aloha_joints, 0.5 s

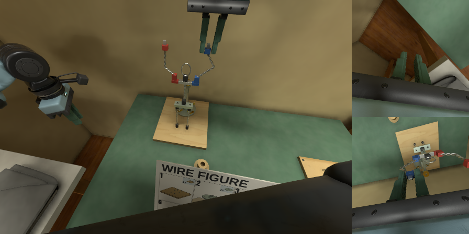R joints 146 30 -90 86 -68 104 80, 519 -150 381, 1 0 -100, 35 94 0, 18. L joints 125 49 -96 97 93 -88 -33, 539 281 161, -1 0 -100, -99 -17 1, 17. Torso joints 367. Base. Head -10 52. Camera 203 -13 529, 61 -11 -79, -17 -98 0
[2.175, 0.861, -1.674, 1.688, 1.626, -1.534, -0.579, 0.15, 2.553, 0.515, -1.565, 1.501, -1.184, 1.820, 1.392, 0.16, 0.367, 0.000, 0.000, 0.000, -0.174, 0.907]

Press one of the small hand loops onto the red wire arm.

[2.175, 0.861, -1.674, 1.688, 1.626, -1.534, -0.579, 0.15, 2.564, 0.507, -1.558, 1.478, -1.176, 1.838, 1.385, 0.22, 0.367, 0.000, 0.000, 0.000, -0.174, 0.907]
